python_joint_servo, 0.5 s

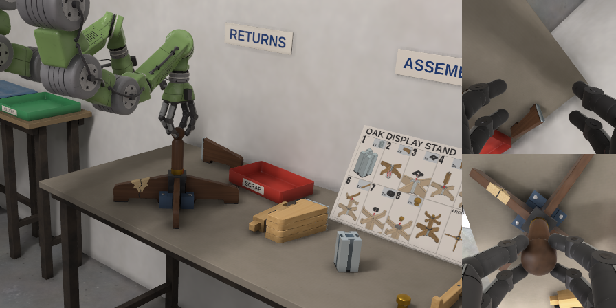R joints -26 17 36 60 118 149 139, 529 22 230, 0 -1 -100, 99 10 0, 20, tips 18 -18 147, 18 18 148, -18 20 147, -18 -20 147. L joints 20 -16 75 54 143 114 2, 551 368 263, 32 12 -94, 46 85 26, 69, tips 18 43 147, 18 -42 147, -18 -43 147, -18 43 147. Torso joints 823. Base. Camera -400 -1489 758, 57 76 -32, 81 -59 5
right.servo_j([-0.457, 0.289, 0.633, 1.054, 2.067, 2.606, 2.423])
right.gripper.move(0.020)
right.move_thumb(0.018, -0.018, 0.147)
right.move_index(0.018, 0.018, 0.148)
right.move_middle(-0.018, 0.020, 0.147)
right.move_ring(-0.018, -0.020, 0.147)
left.servo_j([0.349, -0.274, 1.306, 0.947, 2.487, 1.989, 0.042])
left.gripper.move(0.069)
left.move_thumb(0.018, 0.043, 0.147)
left.move_index(0.018, -0.042, 0.147)
left.move_middle(-0.018, -0.043, 0.147)
left.move_ring(-0.018, 0.043, 0.147)
torso.move(0.823)
base.move(0.000, 0.000, 0.000)

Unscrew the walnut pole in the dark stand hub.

right.servo_j([-0.456, 0.277, 0.650, 1.048, 2.081, 2.594, 2.332])
right.gripper.move(0.000)
right.move_thumb(0.019, -0.003, 0.140)
right.move_index(0.018, -0.007, 0.135)
right.move_middle(-0.018, -0.007, 0.135)
right.move_ring(-0.018, 0.006, 0.136)
left.servo_j([0.348, -0.272, 1.306, 0.946, 2.487, 1.990, 0.043])
left.gripper.move(0.070)
left.move_index(0.018, -0.043, 0.147)
